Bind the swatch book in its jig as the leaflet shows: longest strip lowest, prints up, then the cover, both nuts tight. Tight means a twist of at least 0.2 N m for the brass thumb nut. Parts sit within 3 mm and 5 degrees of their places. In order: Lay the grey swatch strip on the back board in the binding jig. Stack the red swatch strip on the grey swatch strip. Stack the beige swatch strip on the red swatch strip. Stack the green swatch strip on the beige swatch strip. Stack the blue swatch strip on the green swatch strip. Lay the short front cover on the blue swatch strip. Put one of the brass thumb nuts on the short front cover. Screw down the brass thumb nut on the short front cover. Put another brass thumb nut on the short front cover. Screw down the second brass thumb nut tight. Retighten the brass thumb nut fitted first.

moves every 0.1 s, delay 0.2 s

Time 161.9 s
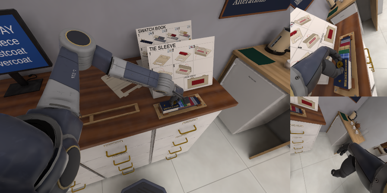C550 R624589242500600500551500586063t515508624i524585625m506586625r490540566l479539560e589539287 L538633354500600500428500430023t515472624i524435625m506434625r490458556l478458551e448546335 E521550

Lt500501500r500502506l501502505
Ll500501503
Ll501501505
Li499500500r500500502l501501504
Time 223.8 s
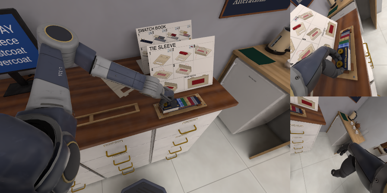C550 R624588242500600500551500586063t515508624i524585625m506586625r490540566l479539560e589539287 L525633350499600500430500428025t515473624i524432625m506432625r490459557l478460552e437542333 E521550

L501500499500450500500i499500500r500501503l500500502e542517507
L501500499500446500500r500500502l500500502
L501499500501445501500r500500502e550518501
L500499499500444501500r500500502l500500502
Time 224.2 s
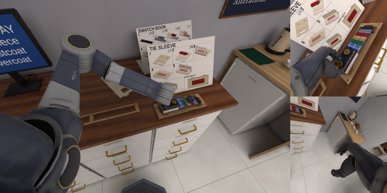C550 R624588242500600500551500586063t515508624i524585625m506586625r490540566l479539560e589539287 L525633350501600500488500401027t515475624i524432625m506432625r490460562l478460556e448549335 E521550

L500499499500445501500r500500502e545519494
L499500499500445501500r500500502l500500502
L498500499500446500500r500499502l501501502e534518491
L498500499500455500500
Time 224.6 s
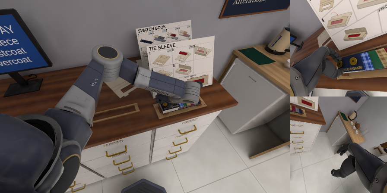C550 R624589242500600500551500586063t515508624i524585625m506586625r490540566l479539560e588539287 L525633351500600500565500424027t515475624i523432625m506432625r490460564l478460558e467558335 E521550

L499499500500466500500t500497500i500503500m500503500
L498500499500481500500t500496500i500504500m500504500
Li500504500
Lt500496500i500499500m500503500
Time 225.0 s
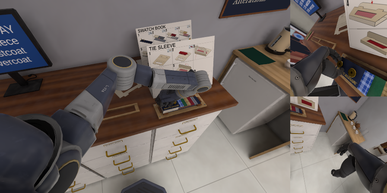C550 R624588242500600500551500586063t515508624i524585625m506586625r490540566l479539560e588539287 L525633351500600500597500476025t515473624i524434625m506433625r491460566l479461560e478564331 E521550

L499499499t500492498i499503499m500503499r499500499l500500499
L499499499500500500500t501487496i499507498m500505498r499500497l501500497
L499499499500502500500t501486496i499509498m500506498
L499499499500514500500t501485495m500507497r500500497l501499497
L498499499500527500500t501485495i499509497r500500497l501500497e489490505
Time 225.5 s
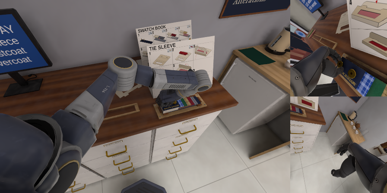C550 R624588242500600500551500586063t515508624i524585625m506586625r490540566l479539560e588539287 L525633351500600500598500478019t515470624i523435625m506436625r490460565l479461558e479565331 E521550

L498499499500540500500t501486495
L499499499500550500500t501487496i499508498m499506498r500500497l500500498e474481508
L499499499500554500500t501486496l500500498
L499499499500555500500t501484495i498509497m500507497r500499497e460480507
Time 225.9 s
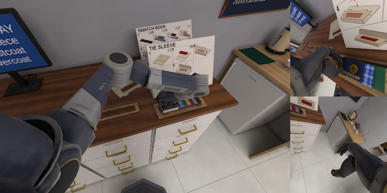C550 R624588242500600500551500586063t515508624i524585625m506586625r490540566l479539560e588539287 L525633350500600500582500443018t516469623i524436625m507436624r490460561l479461555e473561333 E521550

L499499499500555500500t501482494i498510497m500508497l500499498e457481504
L499500499500554499500r500499498e453481501
L499500498499554499500t501486495i499508497m500507497r500499498
L499499498499553500500t501488497i499507498m500505498l500499499e455484494
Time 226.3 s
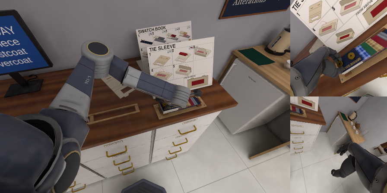C550 R624589242500600500551500586063t515508624i524585625m506586625r490540566l479539560e589539287 L525634351499600500514501401017t515469624i523436625m506436624r490459558l479461553e457554336 E521550

L499499498500545500500t501487496i499508498m500506498r500499499e468482493
L500499498500534499500t501489497i499507498m500505498
L500499498500519499500t500496499i500503499m500502499
Lt500501500i500499500m500499500r500501500l500501501
